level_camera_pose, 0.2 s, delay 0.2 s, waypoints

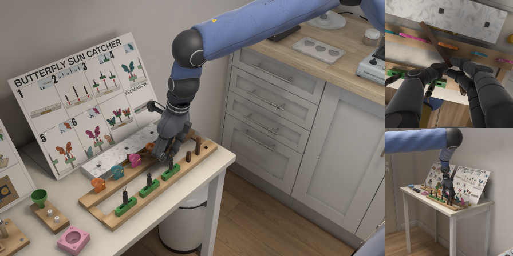R -35 795 857, -17 98 8, 50 2 86, 0, tips 0 -12 176, 15 12 178, -15 4 177. Base. Camera 844, 4 63 78, 100 -6 0
R491699464483598508550502586000t500500500i500500500m500500500 B500500500

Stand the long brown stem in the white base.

R491694463483598508550502586000t500504498i500494498 B499500500
